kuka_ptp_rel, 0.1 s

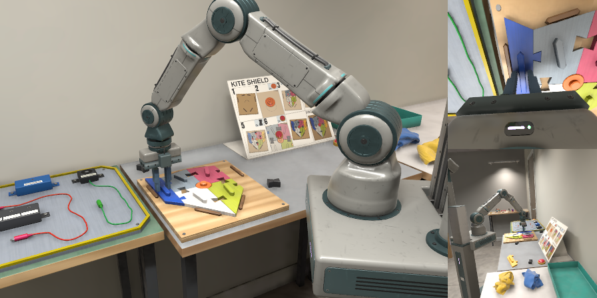R joints 20 49 -2 93 2 37 29, 581 -204 39, 0 -1 -100, -78 -62 0, 22. Torso joints 597. Base. Camera 238 807 569, 14 -92 -37, -99 -15 -1

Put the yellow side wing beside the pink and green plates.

PTP_REL {A1 0.14, A2 -1.25, A3 -0.17, A4 0.66, A5 0.12, A6 0.63, A7 0.14}
